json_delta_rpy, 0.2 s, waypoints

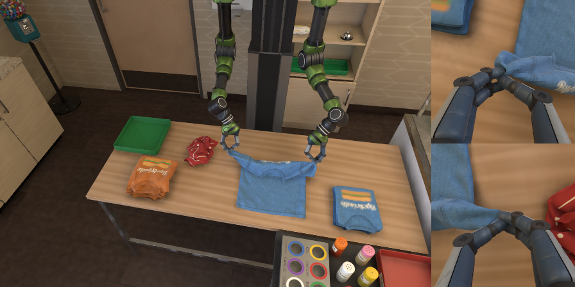R 453 -130 96, 40 1 -92, -2 -100 -2, 0, tips 0 -2 140, 12 1 143, -12 7 146. L 449 281 97, 40 1 -92, 14 -99 5, 0, tips 0 0 140, 12 -6 145, -12 -2 143. Base. Camera 1405 88 1190, -65 -20 -73, -23 97 -6

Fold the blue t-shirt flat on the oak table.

{"right": {"position": {"x": -15.0, "y": -0.8, "z": -10.0}, "rotation": {"roll": -0.2, "pitch": 1.3, "yaw": 0.0}, "thumb": {"thumb_x": 0.0, "thumb_y": 18.3, "thumb_z": -11.8}, "index": {"index_x": 0.0, "index_y": -13.1, "index_z": -7.5}, "middle": {"middle_x": 0.0, "middle_y": -20.6, "middle_z": -11.6}}, "left": {"position": {"x": -14.6, "y": -0.2, "z": -9.6}, "rotation": {"roll": -0.2, "pitch": 1.3, "yaw": -0.2}, "thumb": {"thumb_x": 0.0, "thumb_y": -17.9, "thumb_z": -11.0}, "index": {"index_x": 0.0, "index_y": 21.0, "index_z": -11.1}, "middle": {"middle_x": 0.0, "middle_y": 12.9, "middle_z": -7.5}}}
